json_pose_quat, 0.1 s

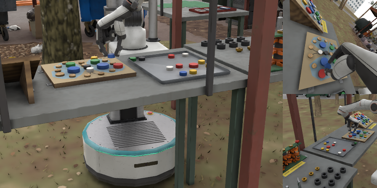R 636 -233 84, 1 1 -100, -39 -92 -1, 12, tips 21 44 176, 22 91 178, 10 64 89, -15 60 80, -31 59 72. Camera 2175 -516 483, -90 24 -35, 26 97 -1
{"arm": {"position": [0.636, -0.233, 0.084], "rotation": [0.005, -0.980, 0.198, -0.004], "gripper": 0.012, "thumb": [0.021, 0.044, 0.176], "index": [0.022, 0.091, 0.178], "middle": [0.010, 0.064, 0.089], "ring": [-0.015, 0.060, 0.080], "little": [-0.031, 0.059, 0.072]}}

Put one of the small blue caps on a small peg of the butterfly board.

{"arm": {"position": [0.619, -0.285, 0.084], "rotation": [0.001, -0.970, 0.245, -0.003], "gripper": 0.000, "thumb": [0.022, 0.052, 0.175], "index": [0.023, 0.083, 0.176], "middle": [0.010, 0.063, 0.090], "ring": [-0.015, 0.060, 0.079], "little": [-0.030, 0.059, 0.072]}}
